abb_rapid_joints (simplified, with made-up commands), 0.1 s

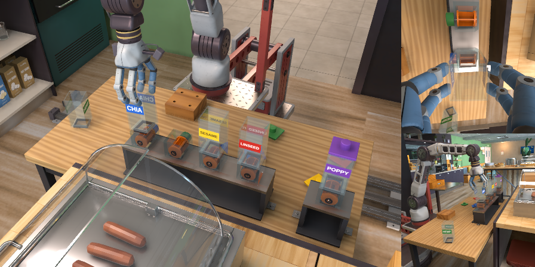R joints -8 19 78 6 78 1, 885 108 261, 8 11 -99, 99 12 9, 51, tips 19 -33 146, 18 34 146, -18 34 146, -18 -33 146. Torso joints 223. Base. Camera 1538 699 865, -65 -40 -65, -52 86 -1
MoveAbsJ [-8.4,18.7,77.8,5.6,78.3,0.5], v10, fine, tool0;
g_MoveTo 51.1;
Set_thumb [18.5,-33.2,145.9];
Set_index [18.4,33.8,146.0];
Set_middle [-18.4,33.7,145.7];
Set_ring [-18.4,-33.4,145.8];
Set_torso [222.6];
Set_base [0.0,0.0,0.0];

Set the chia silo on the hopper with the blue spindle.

MoveAbsJ [-8.3,18.7,77.8,5.3,79.0,0.5], v30, fine, tool0;
g_MoveTo 36.3;
Set_thumb [18.5,-2.2,134.8];
Set_index [18.4,-10.3,126.9];
Set_middle [-18.4,-10.4,127.2];
Set_ring [-18.4,10.7,126.7];
